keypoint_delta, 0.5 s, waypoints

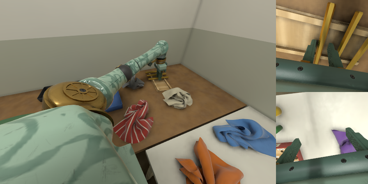R 309 231 -328, 0 100 0, -47 -1 88, 110. L 159 386 595, 8 100 2, -19 0 98, 28. Base. Head 62 42. Camera 412, 0 67 74, 100 0 0

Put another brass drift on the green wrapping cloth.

R500500500 L500500501503499480496499518 B500500500 E500500
